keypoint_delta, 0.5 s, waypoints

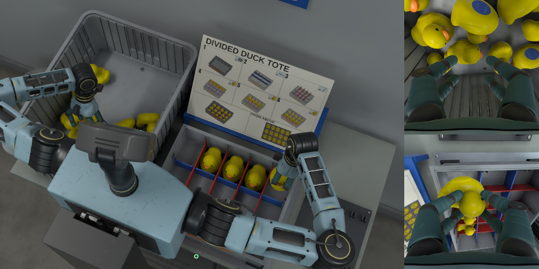R 225 1531 551, -13 99 -5, -39 -10 -92, 25, tips 19 -20 131, 19 21 130, -19 21 131, -19 -21 131. L -410 1574 752, -17 95 -26, 86 1 -52, 44, tips 19 30 131, 19 -30 131, -19 -30 131, -19 30 131. Base. Camera 1699, -1 91 41, 100 1 0

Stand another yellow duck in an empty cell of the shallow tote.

R501550500492499487504501513t499512496i501482493m501481493r501518493 L498506500504500498496500502t500500500i500498500m500498500r500500500 B500501500
